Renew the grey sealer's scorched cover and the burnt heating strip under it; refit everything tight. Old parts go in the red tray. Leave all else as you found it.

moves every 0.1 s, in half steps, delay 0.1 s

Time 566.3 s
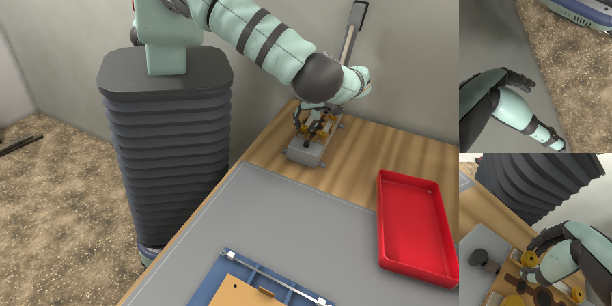C539 R562630444500600499427500569025t512521604i521558605m506559605e541559380 L419715564428567518431429487081t513510603i518411604m503411605e421599540

R497498499502610499500i499501500
R499498498501606497500
R497498499499604498500t501499500
R495498504502598499500e456514468
R496496506503594501500
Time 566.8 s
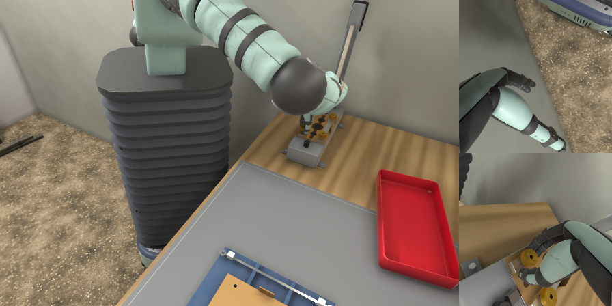C539 R562630443500600498519502598027t512519604i520560605m506560605e529555364 L419715564428567518431429487081t513510603i518411604m503411605e421599540

R497498503502598499500e428584492
R500498500499606498500
R502496499499610496500
R502496499499612496500
R500498500499610496500
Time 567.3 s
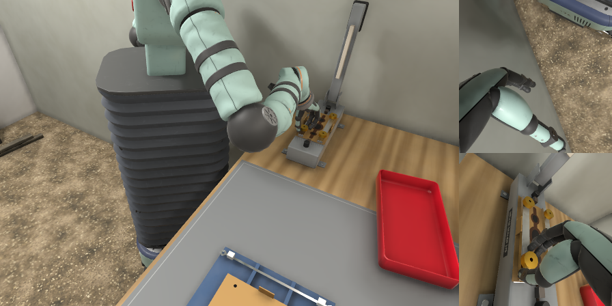C539 R562630444498600501591501541028t513519604i520560605m506560605e513577365 L419715564428567518431429487081t513510603i518411604m503411605e420599540

R501498502497610499500
R501496502497600499500
R498496501496580499500
R497498499496552499500
R497500499497522499500
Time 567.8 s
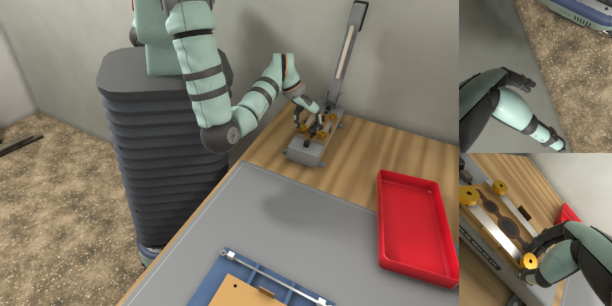C539 R562630444499600501590501456028t513519604i520560605m506560605e498602394 L419715564428567518431429487081t513510603i518411604m503411605e420599540

hold
hold
R500498500
Rt500504500i500495500m499495500
R501498502500496500500
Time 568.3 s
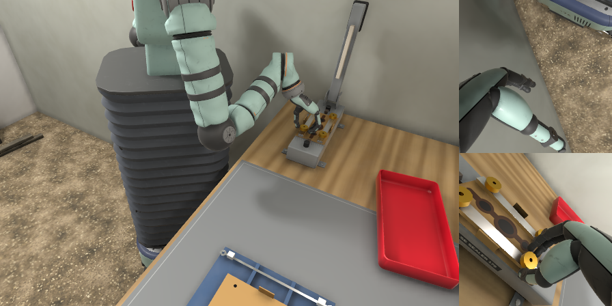C539 R562630444500600500587500451028t513519604i520560605m506560605e496604398 L419715564428567518431429487081t513510603i518411604m503411605e420599540

R500498500500492500500i500495500m500495500
R501496497500490500500t500499500i500499500m500499500
R501498497500484500500t502519494i498490497m500491496e515486470
R500498500500474500500t505538481i497480492m499482490
R500498500500458500500t507547469i496475487m499477486
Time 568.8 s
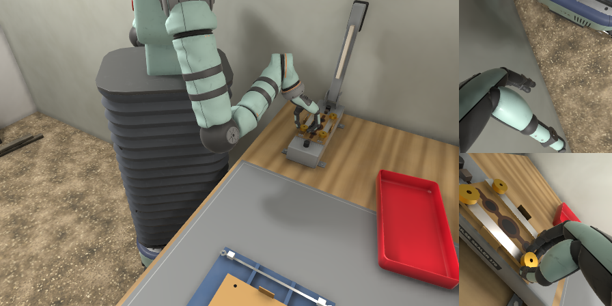C539 R562630444500600500592500461017t513523604i520553605m505553604e497602394 L419715564428567518431429487081t513510603i518411604m503411605e420599540

R502496499500440500500t506543472i497477488m499479488
R502496499501420502500t505541476i496478490m499479490e551420394
R502496499501402502500t504537480i497480492m500482492
R501496497503394501500t502532484i498483493m501485493
R500498500503394501500t502527489i496487496m499488495
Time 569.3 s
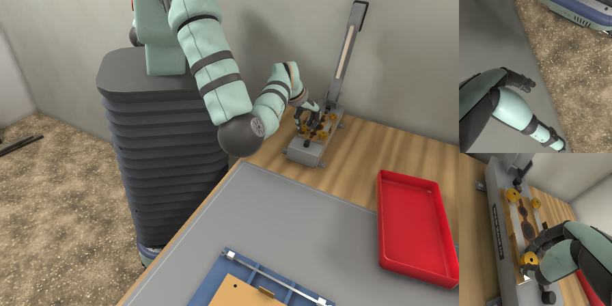C539 R562630444500600499595501531015t513524604i524550604m508553605e508586371 L419715564428567518431429487081t513510603i518411604m503411605e421599540

R499498503501394502500t504520493i494494498m496490496
R500498500501394502500t504513496i498495498m498493497
R501498497503398501500t503509498i499496499m499495498
R503498497503404501500t502506499i499498499m500497499
R503498497500402500500i499496499m500496499
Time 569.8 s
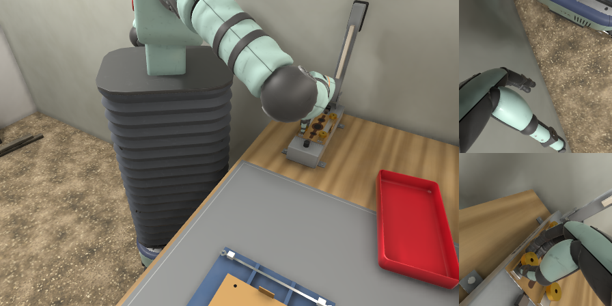C539 R562630444500600499527501596017t514524604i521554605m505554605e526558362 L419715564428567518431429487081t513510603i518411604m503411605e421599540

R502498499500396500500t500511497i498492498m500494498
R500498500503392501500t499518494i498487496m500490496
R500496500501392502500t500523491i497485495m499487495
R500498500501394502500
R500498500500392500500t500521492m500488495
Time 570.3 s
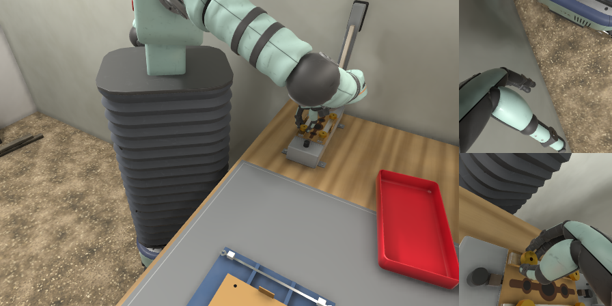C539 R562630444500600500435500576016t515525604i520555605m505554605e538557373 L419715564428567518431429487081t513510603i518411604m503411605e421599540

R500496500497392499500t500520493i498486495
R500496500497394499500t499518494i498487496m500490496
R499498498498406501500t499516495i499490497m500491497
R499498498498426501500t499513496i499491497m500493497
R499498498497454499500t499510497i499493498m500494498
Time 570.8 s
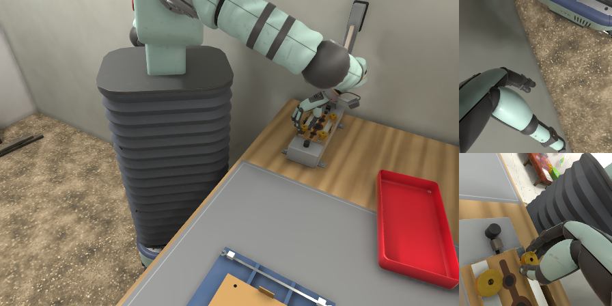C539 R562630444499600501400499494017t513524604i520554605m505554605e548558392 L419715564428567518431429488081t513510603i518411604m503411605e421599540

R499498498499482498500t499509498m500495498
Rt500509497m500494497
Rt500511497i498493498m500493497
Rt500510497i499494498
R500498500500506500500t500504499i500497499m500497499e504494499
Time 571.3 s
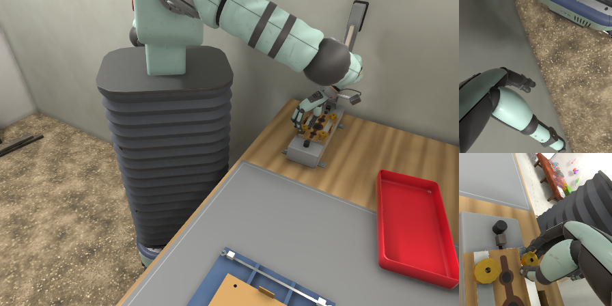C539 R562630444500600501402500480017t512524604i520554605m505554605e549558395 L419715564428567518431429487081t513510603i518411604m503411605e421599540

R500496500500516500500t500499500i501500500m500501500
R500496500498534501500t500499500i500501500
R500498500500554500500t500498500i499502500m500502500
R499498498500578500500t500498500i499502500m500502500
R499498498500598500500t500496500i500503500m500503500
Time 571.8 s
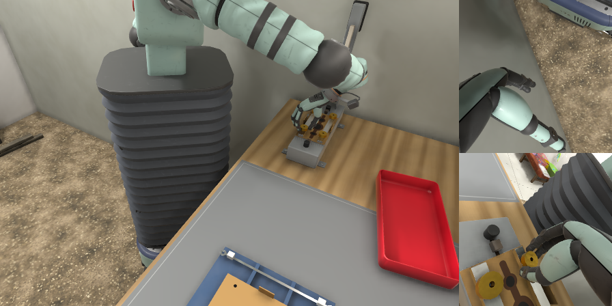C539 R562630444500600500401500513022t512522604i521557605m505557605e548557391 L419715564428567518431429487081t513510603i518411604m503411605e420599540

R500498500500606500500t500497500i500503500m500503500
R499498498500610500500m500502500
R497496499500610500500e450488426
R497496499502608499500t501500500
R498498501500604500500
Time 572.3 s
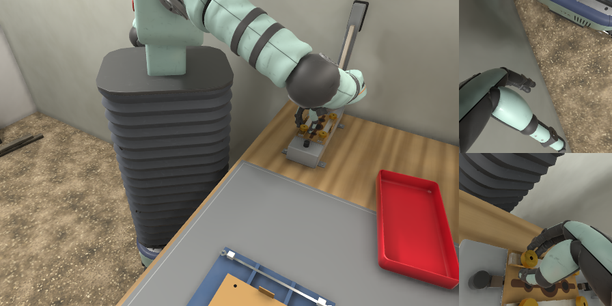C539 R562630444500600499458501591028t512519604i520560605m505560605e537557373 L419715564428567518431429487081t513510603i518411604m503411605e420599540

R498498501500600500500
R496498501502596499500e461502465
R493496504502592499500e434558472
R495498504502596499500e419592485
R500498500499604498500
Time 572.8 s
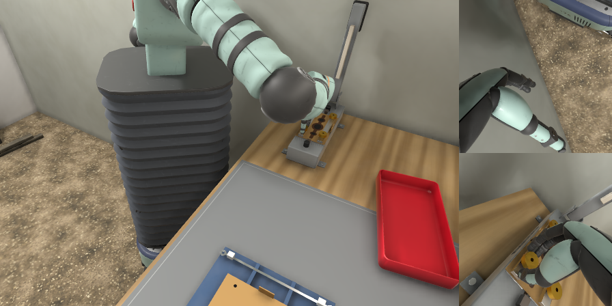C539 R561630444498600499546501589028t513519604i520560605m505560605e525558362 L419715564428567518431429487081t513510603i518411604m503411605e420599540

R502496499499608496500
R504496501499612496500
R503496501499612496500
R501498502497612499500
R500498500497606499500
